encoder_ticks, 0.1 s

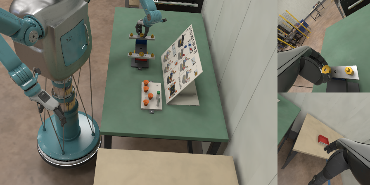R joints 10 143 -42 129 -30 5 157, 339 -455 1153, 0 0 -100, 100 0 0, 96, tips 15 -12 123, 21 106 124, 4 106 125. L joints 92 71 -112 106 -91 105 9, 303 447 1000, 0 0 -100, 90 -45 0, 23, tips 16 -27 124, 21 -66 125, 4 -66 125. Torso joints 414. Base. Camera 973 -1061 2198, -27 63 -72, 88 47 8
2158,3674,1571,3516,1702,2106,3832,96,15,-12,123,21,106,124,4,106,125,3097,2854,777,3249,1018,3240,2153,23,16,-27,124,21,-66,125,4,-66,125,414,0,0,2048

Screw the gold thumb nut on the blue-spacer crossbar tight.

2157,3674,1571,3517,1702,2104,3832,96,15,-12,123,21,106,124,4,106,125,3111,2878,740,3391,824,3241,1948,8,15,-37,122,20,-60,123,4,-63,124,414,0,0,2048
